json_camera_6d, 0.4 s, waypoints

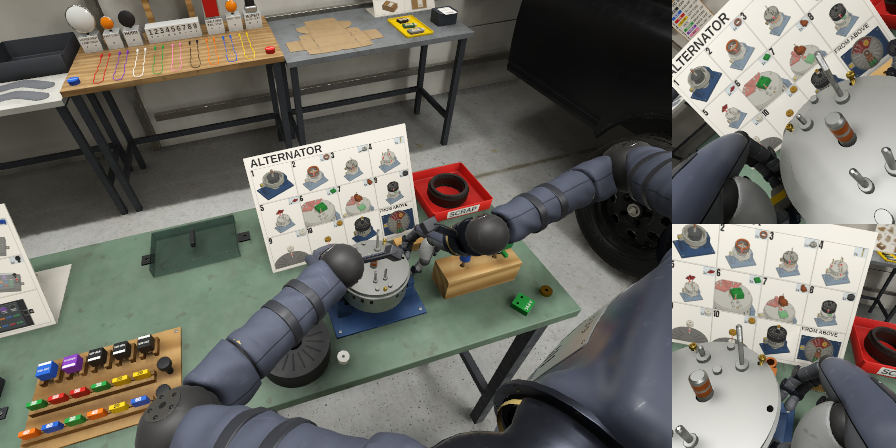R 161 85 864, -40 71 57, -13 -66 74, 35, tips 13 21 124, 23 73 126, 7 70 125, -10 41 65, -21 40 58. L -1 126 838, 3 69 73, 29 69 -66, 21, tips 13 -29 124, 20 -65 125, 4 -65 125, -10 -43 56, -22 -42 51. Base. Camera 804, -4 -70 -71
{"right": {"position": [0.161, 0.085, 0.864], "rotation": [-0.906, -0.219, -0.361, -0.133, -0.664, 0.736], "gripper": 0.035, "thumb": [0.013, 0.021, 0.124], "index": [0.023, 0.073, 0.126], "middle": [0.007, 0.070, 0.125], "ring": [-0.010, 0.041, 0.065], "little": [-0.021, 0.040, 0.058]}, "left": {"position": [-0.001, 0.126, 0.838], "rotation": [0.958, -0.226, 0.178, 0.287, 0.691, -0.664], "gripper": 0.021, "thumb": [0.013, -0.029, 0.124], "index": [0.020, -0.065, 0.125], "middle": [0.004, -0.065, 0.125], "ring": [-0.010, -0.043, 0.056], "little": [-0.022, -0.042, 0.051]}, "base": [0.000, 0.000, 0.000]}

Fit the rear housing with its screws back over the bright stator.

{"right": {"position": [0.158, 0.087, 0.860], "rotation": [-0.908, -0.230, -0.351, -0.116, -0.667, 0.736], "gripper": 0.033, "thumb": [0.015, 0.022, 0.124], "index": [0.024, 0.071, 0.125], "middle": [0.007, 0.070, 0.125], "ring": [-0.010, 0.041, 0.064], "little": [-0.021, 0.040, 0.058]}, "left": {"position": [0.001, 0.124, 0.839], "rotation": [0.967, -0.203, 0.155, 0.254, 0.698, -0.670], "gripper": 0.006, "thumb": [0.022, -0.079, 0.095], "index": [0.020, -0.037, 0.113], "middle": [0.005, -0.038, 0.111], "ring": [-0.011, -0.043, 0.056], "little": [-0.021, -0.041, 0.052]}, "base": [0.000, 0.000, 0.000]}
